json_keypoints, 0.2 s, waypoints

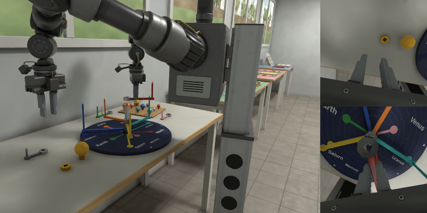R 365 -81 199, 0 0 -100, 50 -86 0, 11. L 480 370 231, 0 0 -100, -26 -97 0, 26. Base. Camera -93 995 469, 29 -92 -26, -95 -30 3
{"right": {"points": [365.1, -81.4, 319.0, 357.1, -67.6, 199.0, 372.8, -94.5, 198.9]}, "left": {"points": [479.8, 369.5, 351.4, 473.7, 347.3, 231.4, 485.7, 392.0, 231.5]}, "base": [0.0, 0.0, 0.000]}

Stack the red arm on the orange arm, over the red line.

{"right": {"points": [365.3, -81.2, 302.8, 360.2, -72.1, 182.9, 370.0, -89.8, 182.8]}, "left": {"points": [479.9, 369.5, 351.5, 473.6, 347.4, 231.4, 485.6, 392.0, 231.5]}, "base": [0.1, 0.0, 0.000]}
